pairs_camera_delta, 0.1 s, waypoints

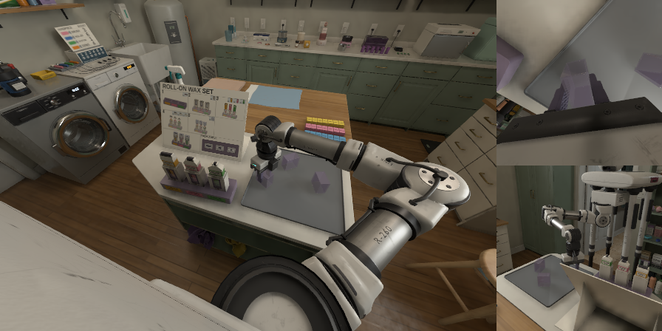R 65 43 663, 2 68 73, 74 -50 45, 37. Base. Camera 563, 0 -68 -74

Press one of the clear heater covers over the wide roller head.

position x=-56 y=-42 z=-28 rotation rx=+0.1 ry=-3.6 rz=-3.8 grip=-11 | base forward=+0 left=+0 turn_left=+0.0
